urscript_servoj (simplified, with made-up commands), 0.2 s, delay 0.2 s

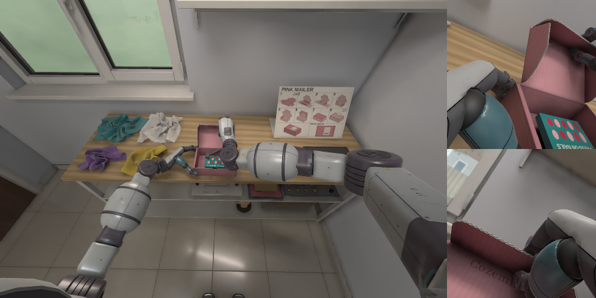R joints 71 28 -96 93 -38 -69 113, 802 17 923, 80 9 -59, 60 -1 80, 0, tips 22 53 148, 29 71 156, 5 71 157. L joints 18 23 -9 88 83 -45 5, 661 149 797, 2 -89 -46, -100 -2 0, 119, tips 21 20 148, 30 -137 150, 7 -131 154. Torso joints 540. Base. Head 1 50. Camera 141 1 1514, 64 1 -77, 2 -100 0
right: servoj([1.2430, 0.4891, -1.6796, 1.6220, -0.6708, -1.2086, 1.9779])
right: rq_move(255)
right: set_thumb([0.022, 0.053, 0.148])
right: set_index([0.029, 0.071, 0.156])
right: set_middle([0.005, 0.071, 0.157])
left: servoj([0.3214, 0.4073, -0.1585, 1.5354, 1.4446, -0.7916, 0.0953])
left: rq_move(0)
left: set_thumb([0.021, 0.020, 0.148])
left: set_index([0.030, -0.137, 0.150])
left: set_middle([0.007, -0.131, 0.154])
set_torso([0.540])
set_base([0.000, 0.000, 0.0000])
set_head([0.0189, 0.8719])

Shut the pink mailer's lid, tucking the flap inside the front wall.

right: servoj([1.2343, 0.4790, -1.6830, 1.5977, -0.6830, -1.2019, 1.9912])
right: rq_move(254)
right: set_thumb([0.024, 0.063, 0.144])
right: set_index([0.029, 0.048, 0.146])
right: set_middle([0.007, 0.057, 0.149])
left: servoj([0.3257, 0.4073, -0.1584, 1.5380, 1.4411, -0.7892, 0.0970])
left: rq_move(1)
left: set_thumb([0.020, 0.012, 0.149])
left: set_index([0.030, -0.122, 0.155])
left: set_middle([0.005, -0.123, 0.155])
set_torso([0.539])
set_base([0.000, 0.000, -0.0002])
